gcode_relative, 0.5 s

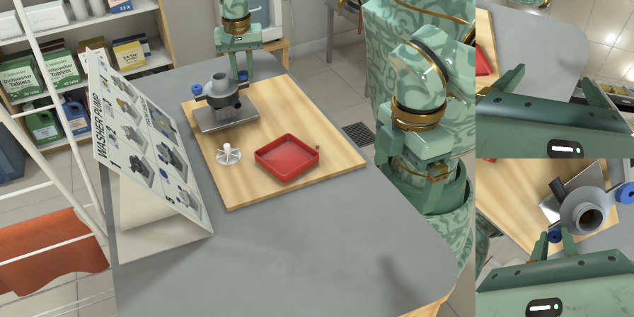R 492 -152 125, 0 -1 -100, 95 -33 0, 26. L 392 365 169, 0 0 -100, 0 100 0, 110. Base. Camera 736 751 658, -16 -74 -66, -94 31 -11

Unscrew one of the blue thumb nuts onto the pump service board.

T1 G91 G1 X0.3 Y0.0 Z0.7 A0.1 B-0.1 C56.3 S0.3
